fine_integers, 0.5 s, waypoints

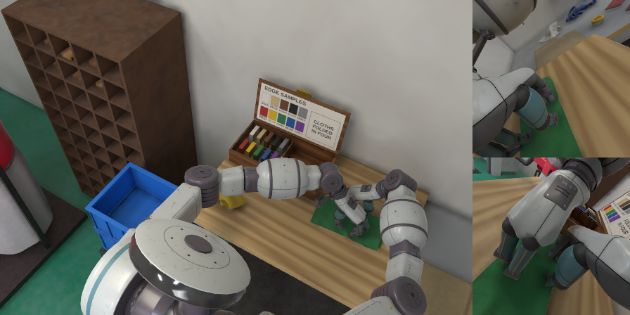R 855 -169 21, 1 -1 -100, -6 100 -1, 40, tips 21 28 153, 29 88 155, 6 89 154. L 767 -174 21, 0 1 -100, -6 100 1, 31, tips 22 -34 152, 29 -85 154, 6 -86 154. Base. Camera -220 -305 1524, 54 34 -77, 53 -85 -1
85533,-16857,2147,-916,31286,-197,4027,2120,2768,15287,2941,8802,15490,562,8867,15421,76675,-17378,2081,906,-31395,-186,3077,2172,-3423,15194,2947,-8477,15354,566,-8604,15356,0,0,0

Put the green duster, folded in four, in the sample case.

85634,-16884,1693,-892,31277,-320,2726,2140,3396,15287,2954,8092,15466,564,8142,15422,76777,-17239,1564,890,-31379,-317,0,2389,-6284,14426,2950,-6240,14886,666,-7219,15089,11,11,1
